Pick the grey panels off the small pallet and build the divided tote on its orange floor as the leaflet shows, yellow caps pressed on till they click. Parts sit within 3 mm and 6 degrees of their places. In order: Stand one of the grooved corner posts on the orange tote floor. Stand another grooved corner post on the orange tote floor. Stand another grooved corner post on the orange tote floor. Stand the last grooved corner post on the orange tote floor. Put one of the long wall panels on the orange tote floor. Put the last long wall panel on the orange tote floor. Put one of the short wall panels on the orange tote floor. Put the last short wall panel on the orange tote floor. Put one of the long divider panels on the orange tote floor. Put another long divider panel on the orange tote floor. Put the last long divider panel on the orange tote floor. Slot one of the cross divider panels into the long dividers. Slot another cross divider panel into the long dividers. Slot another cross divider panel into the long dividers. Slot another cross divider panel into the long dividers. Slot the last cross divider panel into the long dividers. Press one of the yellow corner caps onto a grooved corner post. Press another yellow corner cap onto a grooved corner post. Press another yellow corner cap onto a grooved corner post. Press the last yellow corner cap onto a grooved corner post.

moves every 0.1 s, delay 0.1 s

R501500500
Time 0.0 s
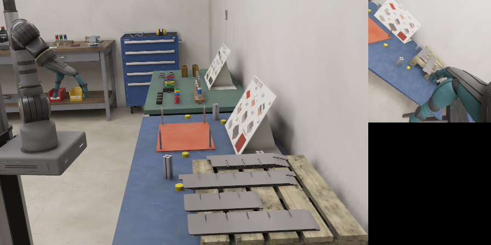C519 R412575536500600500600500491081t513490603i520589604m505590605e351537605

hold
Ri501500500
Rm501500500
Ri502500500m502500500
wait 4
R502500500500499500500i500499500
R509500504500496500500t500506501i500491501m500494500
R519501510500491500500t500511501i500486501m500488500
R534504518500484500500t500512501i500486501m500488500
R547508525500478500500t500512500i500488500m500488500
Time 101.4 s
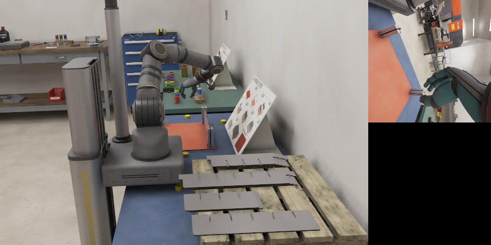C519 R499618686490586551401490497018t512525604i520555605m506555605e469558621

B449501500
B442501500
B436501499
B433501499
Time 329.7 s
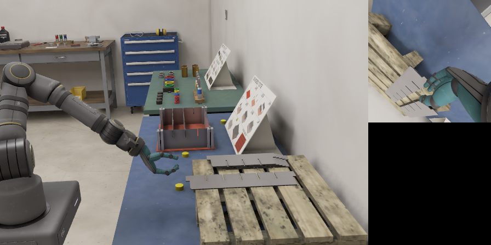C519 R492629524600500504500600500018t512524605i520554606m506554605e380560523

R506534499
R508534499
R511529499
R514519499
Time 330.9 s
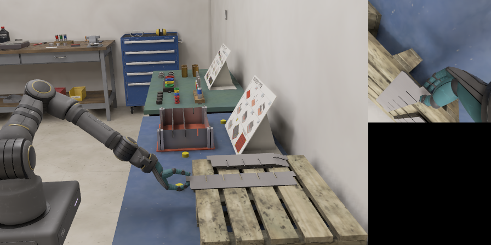C519 R501643524600500504500600500017t512525605i520554606m506554605e388575533

Rt500506500
R501500499t500506500i500493499m500495500
Rt500505500i500493499m500495500
Rt500505500m500495500
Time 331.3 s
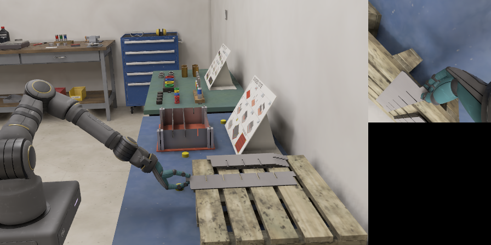C519 R501643524600500505500600500004t513531605i520547606m506549605e388575533

Rt500505500i499500500m500495500
Rt500502499i499498499m500499500
Rt501508497i498495498m499498498
Rt501513494i498491497m499494496
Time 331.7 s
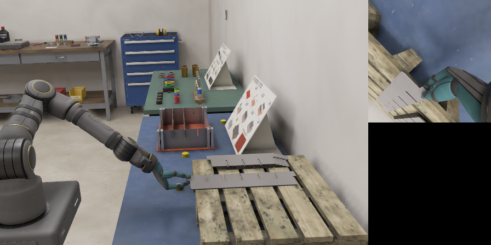C519 R501643524600500505500600500000t512533605i520546606m506546606e388575533

Rt502517493i498490496m499492496
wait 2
R499499502500497500500
R498499506500494500500
R497497508502492500500
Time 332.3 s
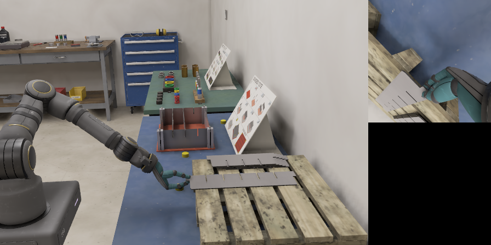C519 R501643524600500506500600500000t513534604i521545605m505545605e388575533

R497496508505492500500
R498491504512496501500
R499486501520500502500
R500482497526504503500
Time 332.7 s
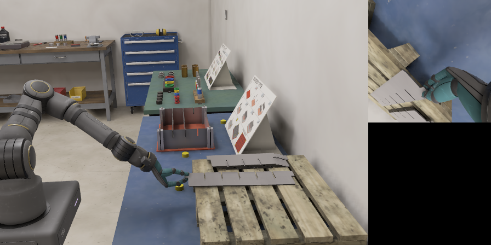C519 R500641527599500512499599511000t512534604i521544605m505546605e388574533

R501480495530505503500
R501480493532506503500
R501480491534505503500
R501481489534503502500
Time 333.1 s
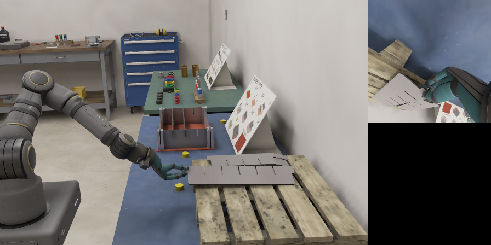C519 R500636526600500507497592539000t512534604i521544605m505546605e390567529

R501482486534502502500
R501483485534501502500
R502485483534500502500
R502487482534500501500
